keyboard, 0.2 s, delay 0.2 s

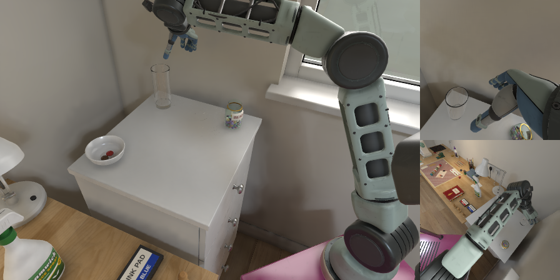R -92 350 813, -30 94 17, 51 1 86, 81, tips 13 -8 104, 18 85 106, 3 86 105, -11 87 102, -23 84 88. Camera 1465, 2 66 75, 100 -4 0

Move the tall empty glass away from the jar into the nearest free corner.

-
